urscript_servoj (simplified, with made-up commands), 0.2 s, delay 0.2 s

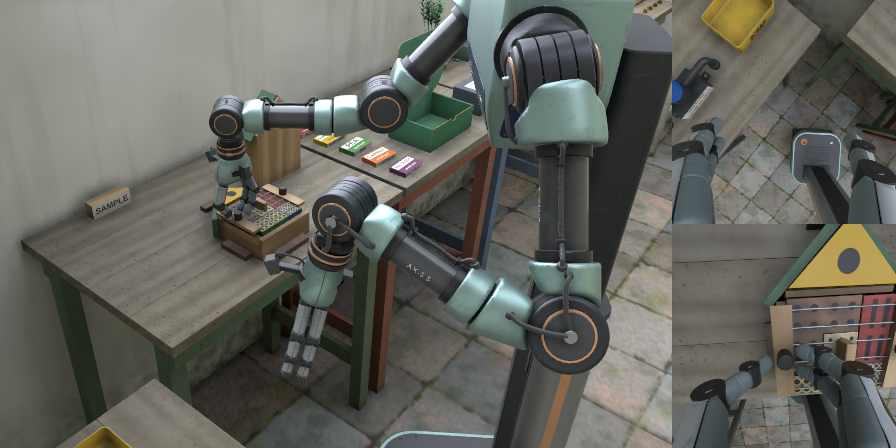R joints 33 -5 56 -5 -90 129, 580 -203 951, -2 -3 -100, -59 -81 4, 25, tips 0 -22 145, 12 20 146, -12 21 146. L joints -13 34 132 31 -99 112, 386 313 1079, 25 0 -97, 0 -100 0, 126, tips 0 75 145, 12 -74 147, -12 -74 147. Torso joints 926. Base. Camera 309 1081 1801, 3 -83 -56, -100 -6 3
right: servoj([0.5728, -0.0786, 0.9755, -0.0957, -1.5707, 2.2443])
right: rq_move(204)
right: set_thumb([0.000, -0.022, 0.145])
right: set_index([0.012, 0.020, 0.146])
right: set_middle([-0.012, 0.021, 0.146])
left: servoj([-0.2199, 0.6000, 2.3034, 0.5324, -1.7198, 1.9625])
left: rq_move(0)
left: set_thumb([0.000, 0.075, 0.145])
left: set_index([0.012, -0.074, 0.147])
left: set_middle([-0.012, -0.074, 0.147])
set_torso([0.926])
set_base([0.000, 0.000, 0.0000])

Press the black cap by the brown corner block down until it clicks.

right: servoj([0.5718, -0.0801, 1.0059, -0.0909, -1.5957, 2.2425])
right: rq_move(205)
right: set_index([0.012, 0.021, 0.146])
set_base([0.000, 0.000, 0.0002])
